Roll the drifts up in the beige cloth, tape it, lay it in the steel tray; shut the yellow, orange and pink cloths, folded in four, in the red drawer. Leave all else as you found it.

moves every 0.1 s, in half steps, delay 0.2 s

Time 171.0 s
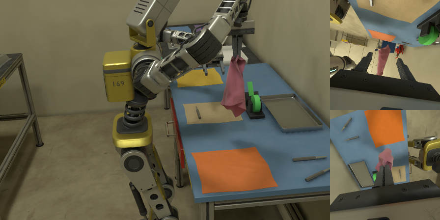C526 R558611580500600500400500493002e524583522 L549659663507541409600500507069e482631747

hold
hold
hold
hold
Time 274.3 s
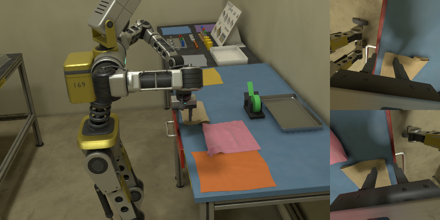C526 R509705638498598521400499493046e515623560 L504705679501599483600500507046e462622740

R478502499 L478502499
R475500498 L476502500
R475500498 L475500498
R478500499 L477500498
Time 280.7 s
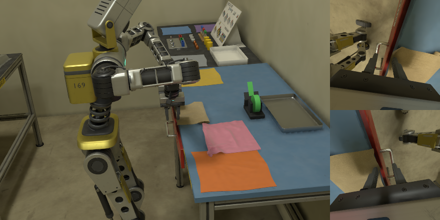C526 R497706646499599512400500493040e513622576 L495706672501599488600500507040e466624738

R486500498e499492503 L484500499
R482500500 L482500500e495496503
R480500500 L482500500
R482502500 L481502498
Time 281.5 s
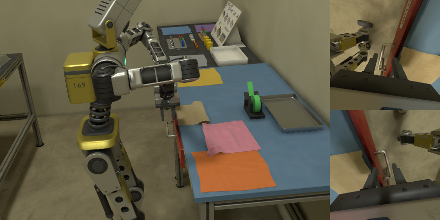C526 R491707645499599512400500493040e513621577 L489707671501599488600500507040e463624739

hold
L500500500
R500498500500500500503 L498496501500500500503
R497482499 L496480500
R497464499503500501504 L497464499497500499505
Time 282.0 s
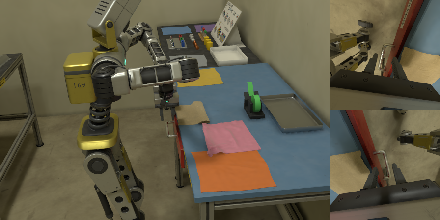C526 R491707646499599512400500493040e513621577 L489707671501599488600500507040e463624739

R510452498504500500500 L512454501495500498500
R529454495507500501506 L529452506493500499506
R550462494509500500500 L549460510492500502500
R565470492509500500505 L563470512489500501505
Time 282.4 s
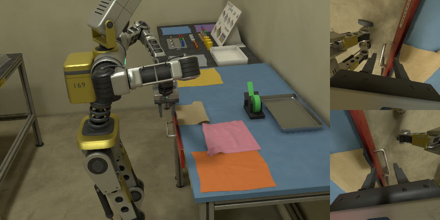C526 R492699645499599515400500493053e514616573 L490699672502599486600499507053e459621741

R571474491510500502500 L570474513489500501500
R571476491510500502504 L570476513491500500504
R566478491509500500500e500496462 L565478512493500499500
R558480493509500500500 L559480512492500497500e513490494
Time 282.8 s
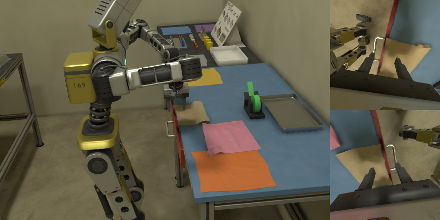C526 R504693644498598521400500493058e514616565 L502693674501598479600500507058e459620741

R547482496506500499500 L544482510493500499500e513488494
R534488497504500500500 L532488507496500500500
R517496499 L517496503
R505500497500500500503 L505498502499500498503
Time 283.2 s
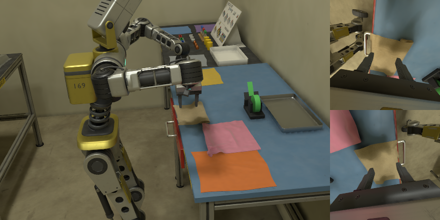C526 R516688642498596527400500493062e514616558 L514688676502596474600500507062e462618739

L500500500
hold
hold
hold
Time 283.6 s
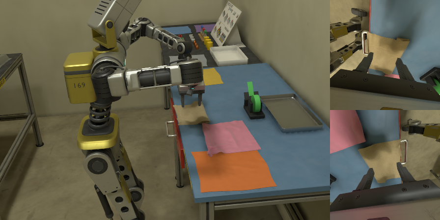C526 R519688642498596527400500493065e514616557 L516688677502596473600500507065e463618739

R511508508504500500500 L497496508497500495500
R523516516509500500500 L495492518496500486500
R533524524512500501500 L494488525493502477500
R540528528513500500500 L494486529494502472500
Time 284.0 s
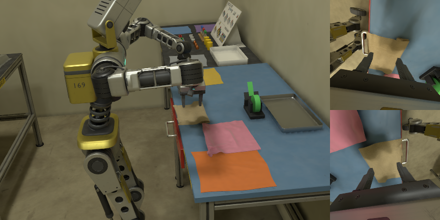C526 R520689643498596529400500493065e515617558 L516687678505596472600497507065e462618740

R542530529515502500500 L493486532493502470500
R541532527515500500500 L493486532491502471500
R528542522511500499500 L493484532491502471500
R514550516 L495484531492502473500
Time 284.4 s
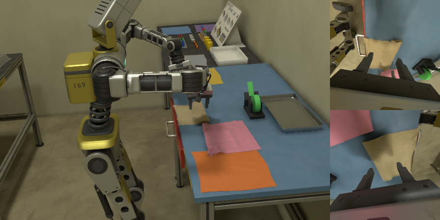C526 R529695649497592539400500493065e515625559 L515684684524591467597477506065e447621744

R504544509 L494488525494502478500
R500532504 L495492518497502484500
R500518500 L498496510
R500506500 L499498503498500496500
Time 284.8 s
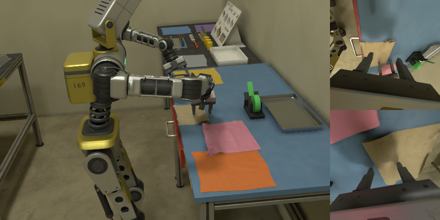C526 R531704652497591542400500493065e514633562 L513681690539584462591460506065e430624746

hold
R500500500501500502500 L500500500
R500500500
hold
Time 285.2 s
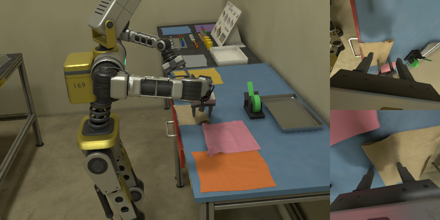C526 R531706652497591542400500493065e514634563 L513681691542582461590457506065e427624746

hold
R500500500500500500494
hold
R500500500500500500494
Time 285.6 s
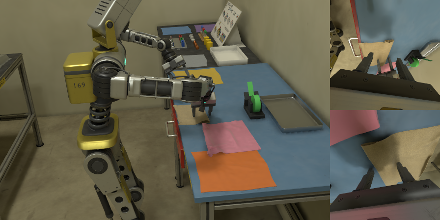C526 R531706652497591542400500493063e514634563 L513681691542582461590457507065e427624746

hold
R500500500500500500494
hold
R500500500500500500494
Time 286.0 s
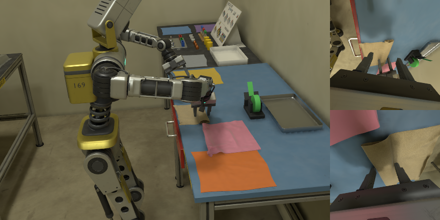C526 R531706652497591542400500493047e514634563 L513681691542582461590457507065e427624746

hold
R500500500500500500494
hold
R500500500500500500494
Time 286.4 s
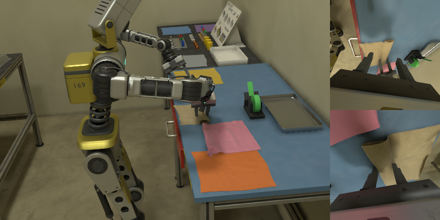C526 R531706652497591542400500493035e514634563 L513681691542582461590457506065e427624746

hold
R500500500499500498494
Re502492504
R500500500500500500494
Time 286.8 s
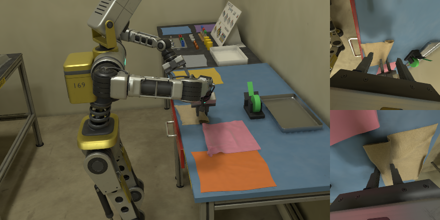C526 R531706652497591542400500493027e514634563 L513681691542582461590457506065e427624746

hold
hold
hold
R500494500501500502500 L505498491500500496500
R500486500 L509496482501500488500
